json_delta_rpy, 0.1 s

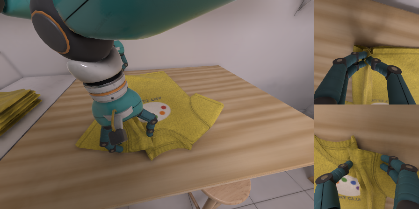R 269 186 23, 9 -8 -99, -81 57 -12, 65, tips 0 -42 145, 12 41 147, -12 40 147. L 497 518 43, -2 1 -100, 82 -57 -2, 0, tips 0 6 142, 12 -6 144, -12 -6 144. Base. Head 35 40. Camera 178 49 266, 63 44 -64, 58 -82 0

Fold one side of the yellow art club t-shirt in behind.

{"right": {"position": {"x": -2.4, "y": 1.5, "z": 0.0}}}
